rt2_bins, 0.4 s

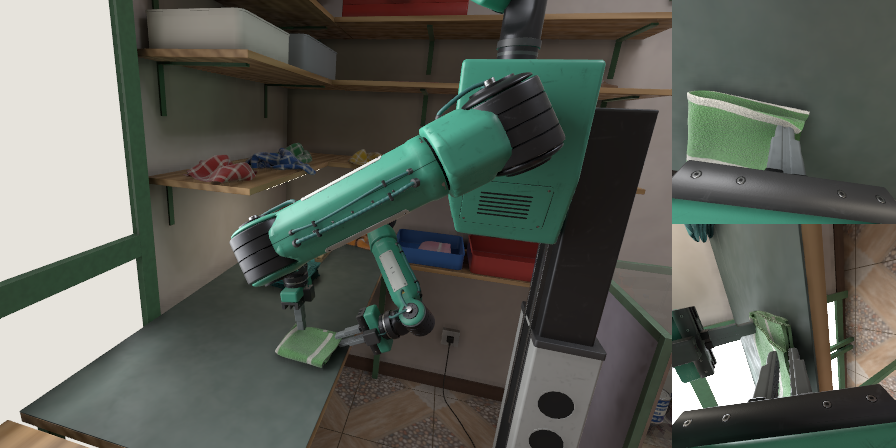R 358 9 828, 87 1 -49, -49 -2 -87, 13. L 479 -7 832, -16 0 -99, 3 -100 0, 0. Base. Camera 141 830 1387, 28 -92 -28, -95 -30 5

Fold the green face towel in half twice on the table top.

0 128 128 128 128 129 128 250 128 128 128 128 128 128 252 128 128 128
